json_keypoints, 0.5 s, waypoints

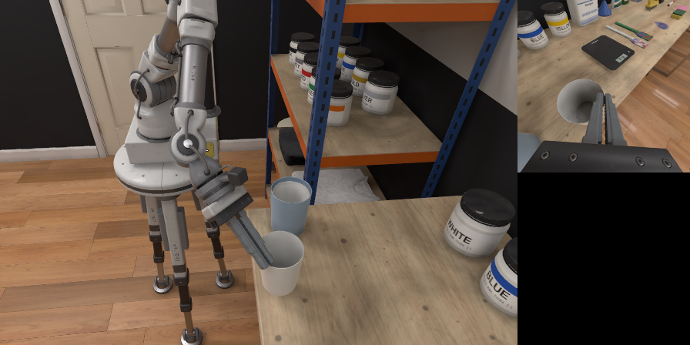R 582 251 142, 55 52 -66, 64 -76 -6, 4. Camera 975 189 651, -78 9 -61, 11 99 2
{"arm": {"points": [515.8, 188.3, 220.2, 574.2, 259.5, 142.3, 589.3, 241.5, 140.8]}}

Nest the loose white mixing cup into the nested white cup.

{"arm": {"points": [436.9, 211.2, 335.9, 479.6, 292.1, 257.7, 495.8, 279.7, 256.3]}}
